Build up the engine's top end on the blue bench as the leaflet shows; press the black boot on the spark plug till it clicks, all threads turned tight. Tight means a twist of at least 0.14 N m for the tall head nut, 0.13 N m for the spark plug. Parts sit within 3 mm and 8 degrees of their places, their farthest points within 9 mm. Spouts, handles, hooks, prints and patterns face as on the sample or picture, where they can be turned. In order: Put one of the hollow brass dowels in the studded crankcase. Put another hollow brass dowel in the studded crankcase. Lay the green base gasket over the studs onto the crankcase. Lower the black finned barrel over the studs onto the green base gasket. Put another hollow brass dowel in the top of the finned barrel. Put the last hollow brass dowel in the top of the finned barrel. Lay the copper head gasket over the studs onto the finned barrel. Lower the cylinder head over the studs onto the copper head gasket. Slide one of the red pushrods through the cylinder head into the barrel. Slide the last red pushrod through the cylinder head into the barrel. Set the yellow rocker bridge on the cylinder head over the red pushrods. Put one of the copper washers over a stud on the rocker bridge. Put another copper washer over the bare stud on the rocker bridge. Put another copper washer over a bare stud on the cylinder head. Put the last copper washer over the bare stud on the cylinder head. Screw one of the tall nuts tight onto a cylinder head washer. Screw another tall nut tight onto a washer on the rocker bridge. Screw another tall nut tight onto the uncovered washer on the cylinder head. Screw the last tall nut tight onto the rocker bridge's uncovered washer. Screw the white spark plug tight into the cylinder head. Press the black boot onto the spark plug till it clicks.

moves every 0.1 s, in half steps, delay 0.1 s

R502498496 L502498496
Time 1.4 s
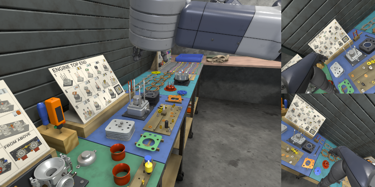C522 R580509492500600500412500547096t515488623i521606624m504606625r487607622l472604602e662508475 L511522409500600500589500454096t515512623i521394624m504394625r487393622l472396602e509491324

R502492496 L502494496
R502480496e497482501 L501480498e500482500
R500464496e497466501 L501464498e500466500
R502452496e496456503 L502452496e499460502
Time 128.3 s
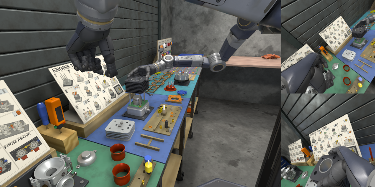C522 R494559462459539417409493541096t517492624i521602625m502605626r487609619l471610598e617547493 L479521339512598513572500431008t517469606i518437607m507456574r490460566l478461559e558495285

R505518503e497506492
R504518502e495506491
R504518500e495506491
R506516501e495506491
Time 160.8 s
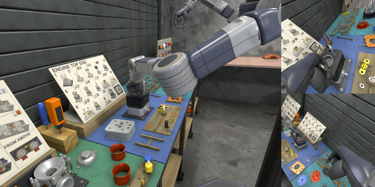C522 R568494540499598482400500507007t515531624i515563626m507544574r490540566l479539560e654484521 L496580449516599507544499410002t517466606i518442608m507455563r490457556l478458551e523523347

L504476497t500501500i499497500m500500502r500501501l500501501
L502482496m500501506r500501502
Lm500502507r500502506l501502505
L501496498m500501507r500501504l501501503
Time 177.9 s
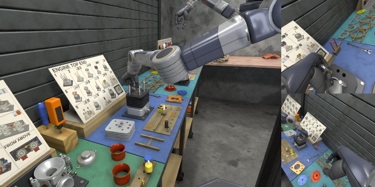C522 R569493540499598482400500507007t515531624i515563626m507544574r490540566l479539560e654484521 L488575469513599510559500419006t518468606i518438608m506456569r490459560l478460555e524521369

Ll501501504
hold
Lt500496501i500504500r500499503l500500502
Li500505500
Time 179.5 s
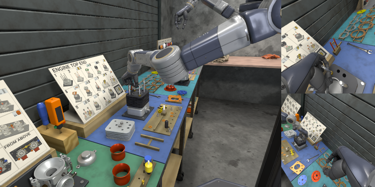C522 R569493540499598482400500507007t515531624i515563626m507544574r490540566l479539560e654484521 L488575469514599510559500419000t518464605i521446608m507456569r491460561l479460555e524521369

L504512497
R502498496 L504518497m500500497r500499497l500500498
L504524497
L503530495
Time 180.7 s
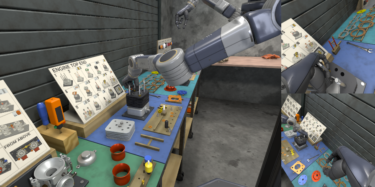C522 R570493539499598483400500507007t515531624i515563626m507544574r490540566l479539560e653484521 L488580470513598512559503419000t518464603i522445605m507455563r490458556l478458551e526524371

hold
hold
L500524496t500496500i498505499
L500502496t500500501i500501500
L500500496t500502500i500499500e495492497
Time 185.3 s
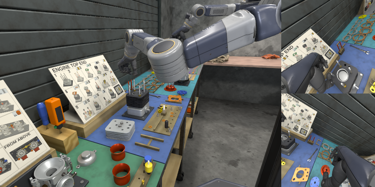C522 R558527515497599489418504557029t516516608i516577608m507544574r490540566l479539560e661471516 L487551451513599511561501421008t517470606i518437608m507457574r490460566l479461559e519515350

R493582481504534497500t500499500i499502501m500500501r500500501l500500501 L495470395499498497500
R496582489504534497500i500502500 L492468396498496499500
R500584496504534497500 L494468397498496499500e523498424
R502584496504534497500i500501500 L495470395e526496426
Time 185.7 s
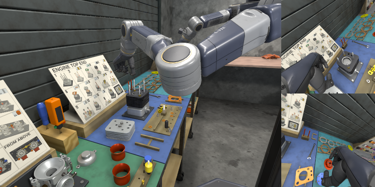C522 R557546511497600492436504577025t516519607i516575608m506544574r490540566l479539560e648477521 L485545428513599511564501423008t517470606i518437608m507457574r490460566l479461559e523517332

R502584496504532497500 L493468395500498500500e531498431
R501584498504532497500 L493468395500496500500e533496436
R501586498504532497500 L493470395499496497500e533492440
R501586498504532497500 L492468396501496498500
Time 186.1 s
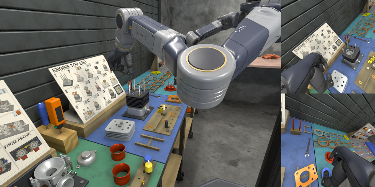C522 R557565510498600495458504590026t516519607i516576608m506544575r490540567l479539560e636490524 L484538405512599512566501425008t517470606i518437608m507457574r490460566l479461559e530516316

R500584500504532497500e449566491 L494468397500496500500
R502584501504532497500e451564486 L494468397
R503584499504532497500e456566481 L494468397498496499500
R501580498504530497500e460564477 L494468397
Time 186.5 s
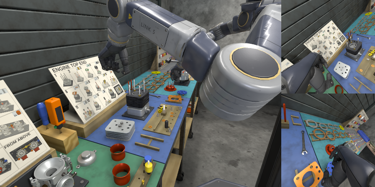C522 R556585510499600498481502598026t516518607i516576608m506544575r490540567l479539560e626505522 L482531382512598512568501426008t517470606i518437608m507457574r490460566l479461559e539515304

R501572498504526497500e465556476 L494468397500496500500
R503556499503518499500e476540482 L492468396500496500500
R503538499 L494470397
R502518501 L495472404498496499500
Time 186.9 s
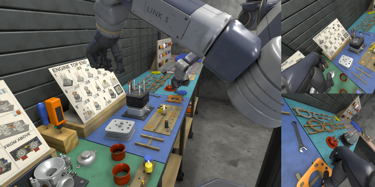C522 R556601510501600500500500600026t516518607i516576608m506544575r490540567l479539560e618517517 L480524359512598513570501429008t517470606i518437608m507457574r490460566l479461559e547513296

R502504501500500500500 L496478416e518482482
L499494442500498500500e515490487
L500506467
L500508487
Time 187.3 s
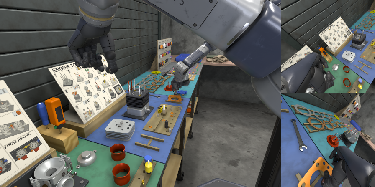C522 R557603510501600500501500600026t516518607i516576608m506544575r490540567l479539560e618518516 L479520340512598513572501430008t517470606i518437608m507457574r490460566l479461559e552510291

R502500501 L501502498
L504500502
hold
hold
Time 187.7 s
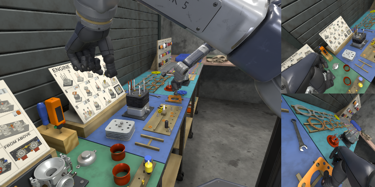C522 R556603510501600500501500600026t516518607i516576608m506544575r490540567l479539560e618518516 L479521339512598513572500430008t517470606i518437608m507457574r490460566l479461559e552510291

hold
L504498502
R501500503
L504498502
hold
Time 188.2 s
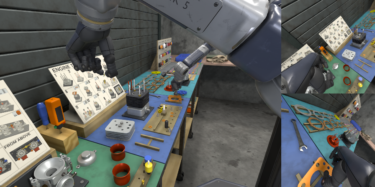C522 R556603511501600500501500600026t516518607i516576608m506544575r490540567l479539560e618518516 L479521339512598513572500430008t517470606i518437608m507457574r490460566l479461559e553511291

hold
hold
R502508501
R501518503
R502522501
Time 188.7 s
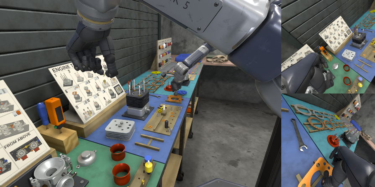C522 R556605511501600500501500600026t516518607i516576608m506544575r490540567l479539560e618519516 L479521339512598513572500430008t517470606i518437608m507457574r490460566l479461559e553511291

R503522499
R503520499
R502516501
R502510501
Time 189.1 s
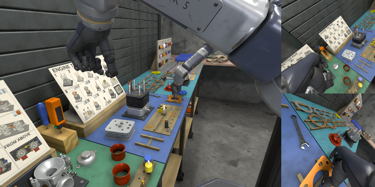C522 R556609511501600500501500600026t516518607i516576608m506544575r490540567l479539560e617521515 L479521339512598513572500430008t517470606i518437608m507457574r490460566l479461559e553511291

hold
Rt501499500
hold
Rt501504500i500496500
Rt502510500i501489500
Rt501502500i500498499m500500499r500500499l500500499
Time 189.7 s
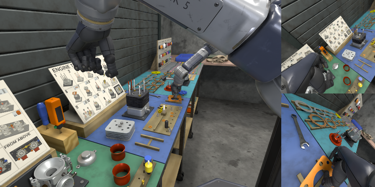C522 R556610511501600500501500600026t516519606i516575608m506544575r490540567l479539560e617522514 L479521339512598513572500430008t517470606i518437608m507457574r490460566l479461559e552511291

R501502503t501505499i501496498m500500497r500500497l501500497
Rt501508498i501494496
Rt501509498i501492497m500500497r500500497
Ri501492498m500500497r500500497l501500497
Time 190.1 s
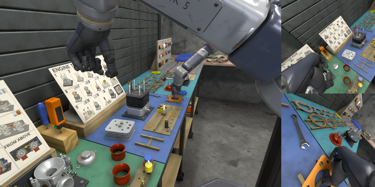C522 R556610511501600500501500600020t516523605i517571607m506544572r490540564l479539558e617522514 L479521339512598513572500430008t517470606i518437608m507457574r490460566l479461559e552511291

Rt501509498i501491498m500500497r500500497
Rm500500497r500500497
Rm500500497r500500497l500500498
Rm500500497l500500498
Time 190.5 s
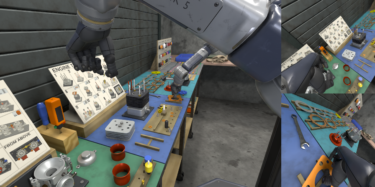C522 R556610511501600500501500600019t516523606i517571608m507544569r490540561l479539555e617522514 L479521339512598513572500430008t517470606i518437608m507457574r490460566l479461559e552511291

Rm500500497r500501497l500500498
R504494500
R504484500m500500497l500501499e499488506
R502478501e498484508
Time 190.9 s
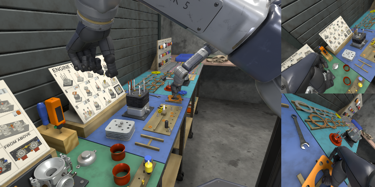C522 R556609511501600500501500600019t516523606i517570608m507544565r490541558l479539553e618522514 L479521339512598513572500430008t517470606i518437608m507457574r490460566l479461559e552511291

R502480501t501509497m500501498r499501499l500501499
R503488499
hold
Ri502491496r500501499l500501499
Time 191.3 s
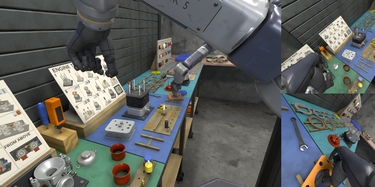C522 R556606511501600500501500600020t516523606i517570608m507545563r490542557l479540552e618519516 L479521339512598513572500430008t517470606i518437608m507457574r490460566l479461559e552511291

hold
R502496501
R502478501
R502458501499504502500
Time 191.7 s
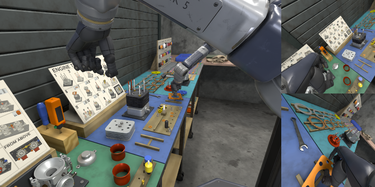C522 R556606511501600500501500600020t516523607i517570608m507545563r490542556l478541551e618519516 L479521339512598513572500430008t517470606i518437608m507457574r490460566l479461559e552511291

R501438498500506500500e503472512
R499424497500506500500e498466513
R494418495500506500500e492464512
R487418489500508500500e483470507
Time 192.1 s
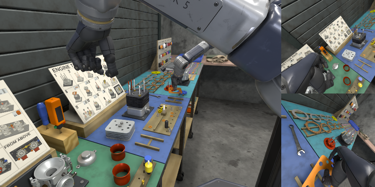C522 R556593511500600500505500600020t516523607i517570608m507545563r490542556l478541551e619514518 L479521339512598513572500430008t517470606i518437608m507457574r490460566l479461559e553510291

R474422481500508500500e466474501 L502498501
R461430475500508500500
R449442467498508499500
R441452461499508497500
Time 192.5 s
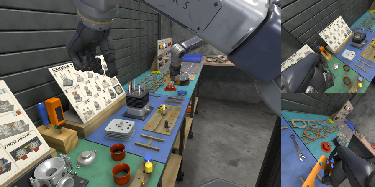C522 R550575507500600500511500599020t516523607i517570608m507545563r490542556l478541551e612508519 L479521339512598513572500430008t517470606i518437608m507457574r490460566l479461559e552511291

R437462456501508498500e417488469
R434470453500506500500e413468465
R434474453500506500500e413452460
R431472454499506502500e418456454
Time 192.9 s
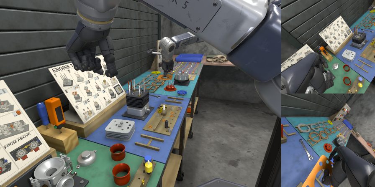C522 R536567497502600500516500599020t516523607i517570608m507545563r490542556l478541551e595504512 L479521339512598513572500430008t517470606i518437608m507457574r490460566l479461559e552510291

R431472454499506502500e426474447
R433472455500508500500e431486440
R433472455500508500500e437488437
R433472455499506502500
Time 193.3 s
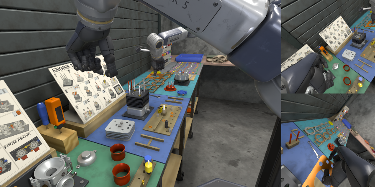C522 R520561486502600500522500598020t516523607i517570608m507545563r490542556l478541551e578497501 L479521339512598513572500430008t517470606i518437608m507457574r490460566l479461559e552511291

R435472456499506502500
R437474456502506501500
R443482462502504501500
R455492469499504502500
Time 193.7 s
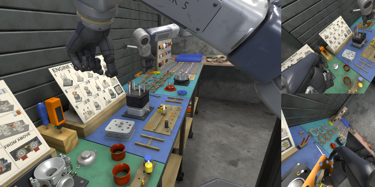C522 R504555476502600500527500596020t516523607i517570608m507545563r490542556l478541551e565495484 L479521339512598513572500430008t517470606i518437608m507457574r490460566l479461559e552511291

R470508479499504502500
R484522488
R493528497
R500524500
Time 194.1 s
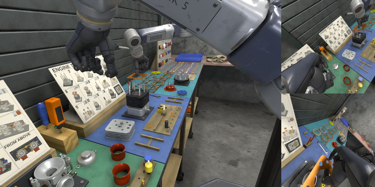C522 R496557470502600500529500596020t516523607i517570608m507545563r490542556l478541551e560496471 L479521339512598513572500430008t517470606i518437608m507457574r490460566l479461559e552511291

R504514502
hold
hold
hold
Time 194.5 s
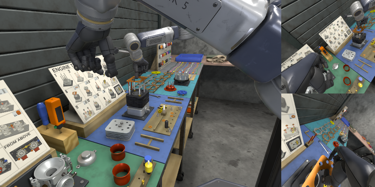C522 R496560470501600500529500596020t516523607i517570608m507545563r490542556l478541551e560498470 L479521339512598513572500430008t517470606i518437608m507457574r490460566l479461559e552511291

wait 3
R505498503
hold
hold
R504498500
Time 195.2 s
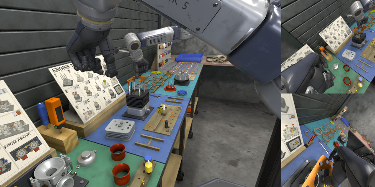C522 R496560470501600500529500596020t516523607i517570608m507545563r490542556l478541551e560498471 L479521339512598513572500430008t517470606i518437608m507457574r490460566l479461559e552511291

hold
R504498500500502500500
R505500498501504498500
R504504497
R503510499
R504510502
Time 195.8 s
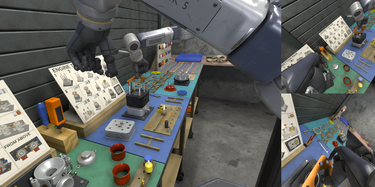C522 R496561470502600500531499595020t516523607i517570608m507545563r490542556l478541551e560498469 L479521339512598513572500430008t517470606i518437608m507457574r490460566l479461559e552511291

R504510502
R504510502e501496494
R504508500e499498493
R504504500
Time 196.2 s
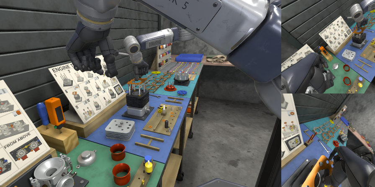C522 R496564470502600500531499595020t516523607i517570607m507545563r490542556l478541551e560499468 L479521339512598513572500430008t517470606i518437608m507457574r490460566l479461559e552511291

hold
hold
R504500502501502507500
R505502503501502512500
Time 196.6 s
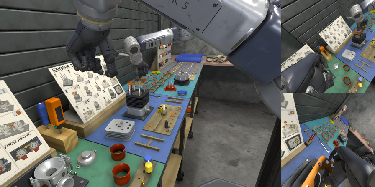C522 R496564470502600500531499595020t516523606i518570608m507545563r490542556l478541551e560499468 L479521339512598513572500430008t517470606i518437608m507457574r490460566l479461559e553511291

R505502503503500512500
R506502501503500512500t501508497i500493497l500501500
R506500501503500512500t501506498i500494498r500501499
R504500500503500512500t501504499i500497499
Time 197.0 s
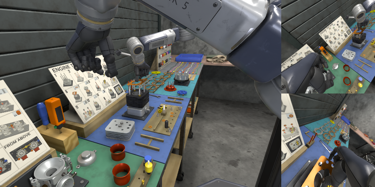C522 R496565470493600502532500595020t516523606i517570607m507545563r490542556l478541551e562499474 L479521339512598513572500430008t517470606i518437608m507457574r490460566l479461559e552511291

R504502500
R504504500r500500501
Rt500505499i501495499l501499501
R503500499499500502500
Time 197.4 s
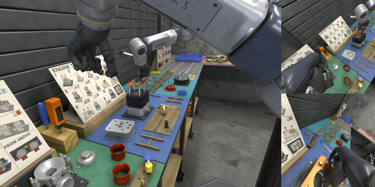C522 R496565470488599503532501595019t517523607i517571608m507545563r490543556l478542551e563500476 L479521339512598513572500430008t517470606i518437608m507457574r490460566l479461559e553511291

R504500502i501495498
Rt500505498i501494498r500500499
R503500504l500501499
hold
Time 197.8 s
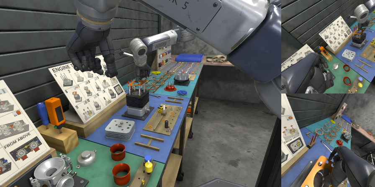C522 R496566470487599503532501595019t517523607i517571608m507545563r490543557l478541552e563500477 L479521339512598513572500430008t517470606i518437608m507457574r490460566l479461559e552511291

R503500499t500506498
Ri501494498
R504502500
R504502502
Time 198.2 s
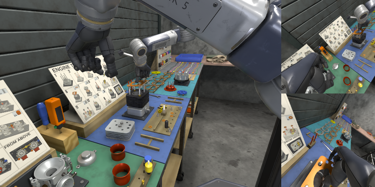C522 R496566470487599503532501595019t517523607i517570608m507545563r490543556l478542551e563501476 L479521339512598513572500430008t517470606i518437608m507457574r490460566l479461559e552511291

R504502502t500507497i501493497
Rt500508497i501492497
hold
hold
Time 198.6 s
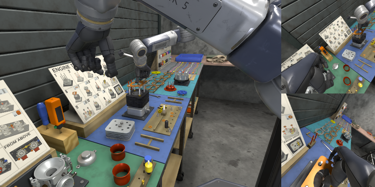C522 R496567470487599503532501595019t517523607i517570608m507545563r490543556l478542551e563501476 L479521339512598513572500430008t517470606i518437608m507457574r490460566l479461559e552511291

R504500500502500505500
R505504498504502511500t499509497i501491496
R507508499504502511500
R504510500
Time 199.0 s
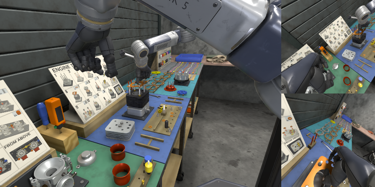C522 R496568470482598505533501595019t517523607i517571608m507545563r490543556l478542551e563502477 L479521339512598513572500430008t517470606i518437608m507457574r490460566l479461559e552511291

R504514500501500503500t500510497i502490496
R504518500i502489496
R504518500
R503516499
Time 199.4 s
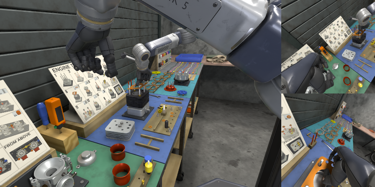C522 R496571470480598506533501594019t517523607i517570608m507545563r490543555l478542551e564503478 L479521339512598513572500430008t517470606i518437608m507457574r490460566l479461559e552511291

R504516497e496502489
R504514497
R504508497
hold
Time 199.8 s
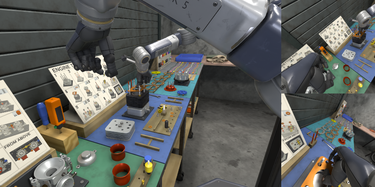C522 R496575470480598506533501595019t517523607i517570608m507545563r490543556l478542551e564504477 L479521339512598513572500430008t517470606i518437608m507457574r490460566l479461559e553510291

hold
R503506499497498501500
R503512499
R503512499
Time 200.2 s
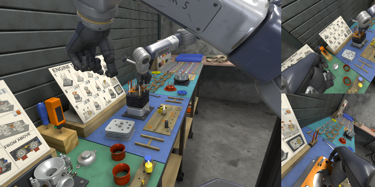C522 R496576470480598504532502595019t517523607i517570608m507545563r490543556l478542551e564505477 L479521339512598513572500430008t517470606i518437608m507457574r490460566l479461559e553510291

R503510499
R504510497
R504508497
R503508499
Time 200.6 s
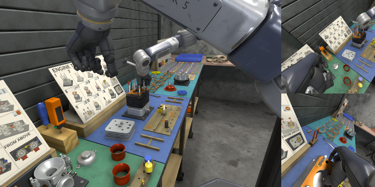C522 R496578470480598504532502595019t517523607i517570608m507545563r490543556l478542551e564506476 L479521339512598513572500430008t517470606i518437608m507457574r490460566l479461559e553510291

R503508499
R504504497
hold
Rt499510496
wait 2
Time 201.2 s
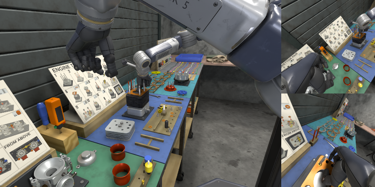C522 R496580470480598504532503595019t517523607i517570608m507545563r490543556l478542551e564507476 L479521339512598513572500430008t517470606i518437608m507457574r490460566l479461559e553510291

hold
R506500496
R504500495
R502500496
hold
R503500499
hold
R504500500
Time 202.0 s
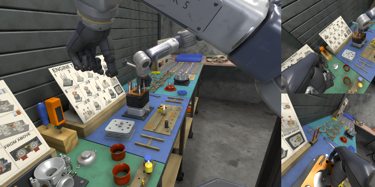C522 R496580470480598504532503595019t517523607i517570608m507545563r490543556l478542551e564507476 L479521339512598513572500430008t517470606i518437608m507457574r490460566l479461559e553510291

hold
R507500499
R505500498
R504500497
hold
